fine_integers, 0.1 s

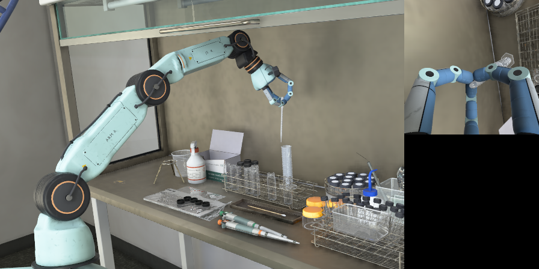R 394 -623 300, 5 -61 -79, 7 79 -60, 4, tips 0 -6 131, 10 5 132, -11 5 131. Camera -1171 -459 536, 98 8 -20, 6 -99 -9
39404,-62331,29983,807,29092,-9838,360,0,-615,13089,1022,509,13153,-1055,539,13148

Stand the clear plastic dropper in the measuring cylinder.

41261,-62900,30117,-254,28891,-10944,18,0,-579,13058,762,446,13035,-803,479,13034
